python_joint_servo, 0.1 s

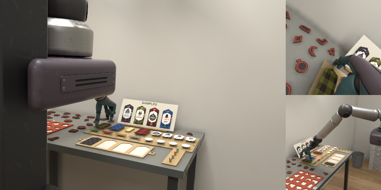R joints -42 81 -30 68 57 4 -11, 677 240 33, 2 1 -100, 100 -1 2, 96, tips 15 -11 123, 24 105 124, 6 105 125, -10 40 66, -22 39 59. Torso joints 833. Base. Camera -393 -373 348, 92 36 -15, 37 -93 6
arm.servo_j([-0.726, 1.420, -0.526, 1.180, 0.999, 0.078, -0.186])
arm.gripper.move(0.096)
arm.move_thumb(0.015, -0.011, 0.123)
arm.move_index(0.024, 0.105, 0.124)
arm.move_middle(0.006, 0.105, 0.125)
arm.move_ring(-0.010, 0.040, 0.066)
arm.move_little(-0.022, 0.039, 0.059)
torso.move(0.833)
base.move(0.000, 0.000, 0.000)

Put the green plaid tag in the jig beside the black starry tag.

arm.servo_j([-0.729, 1.455, -0.534, 1.157, 1.005, 0.071, -0.170])
arm.move_thumb(0.015, -0.012, 0.124)
arm.move_ring(-0.010, 0.040, 0.065)
